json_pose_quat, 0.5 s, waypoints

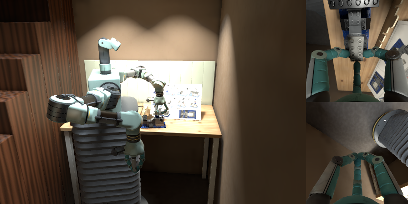R 148 -518 170, 1 -1 -100, 14 99 0, 0, tips 0 -6 146, 7 6 146, -6 6 147. L 392 255 97, 1 0 -100, -37 93 0, 31, tips 0 24 133, 22 -14 133, -17 -10 130. Base. Camera 107 -1402 810, 13 93 -34, 99 -14 -1
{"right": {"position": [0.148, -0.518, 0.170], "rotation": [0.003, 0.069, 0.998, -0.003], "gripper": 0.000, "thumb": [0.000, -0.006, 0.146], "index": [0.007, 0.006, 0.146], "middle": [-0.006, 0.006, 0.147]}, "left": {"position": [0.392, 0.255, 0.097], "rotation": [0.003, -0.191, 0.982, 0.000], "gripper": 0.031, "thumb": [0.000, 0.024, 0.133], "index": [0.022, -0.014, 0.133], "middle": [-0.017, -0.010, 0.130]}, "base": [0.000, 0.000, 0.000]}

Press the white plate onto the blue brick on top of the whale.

{"right": {"position": [0.149, -0.518, 0.170], "rotation": [0.004, 0.069, 0.998, -0.002], "thumb": [0.000, -0.002, 0.145], "index": [0.002, 0.004, 0.144], "middle": [-0.002, 0.002, 0.145]}, "left": {"position": [0.391, 0.255, 0.094], "rotation": [0.002, -0.195, 0.981, 0.001], "gripper": 0.016, "thumb": [0.000, 0.019, 0.131], "index": [0.018, -0.008, 0.130]}}
